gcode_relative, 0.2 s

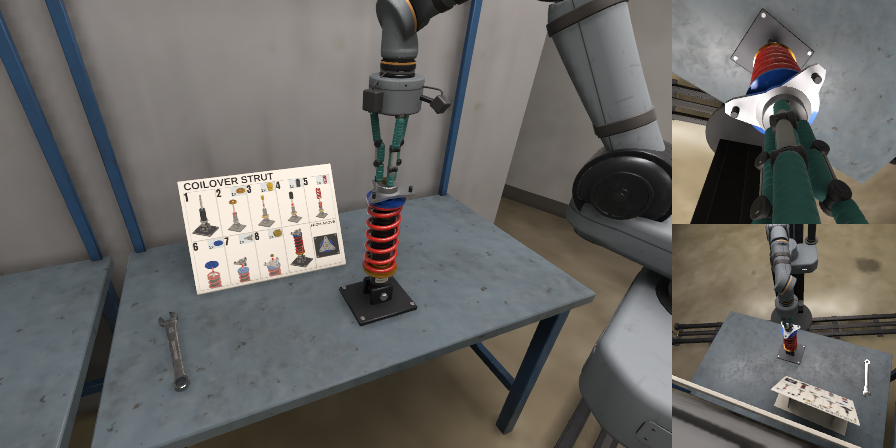R 592 -3 351, 1 0 -100, 86 -51 1, 18. Base. Camera 156 535 646, 64 -57 -52, -67 -74 0

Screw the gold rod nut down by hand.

G91 G1 X0.0 Y0.0 Z0.0 A0.4 B0.1 C-22.7 S15.1
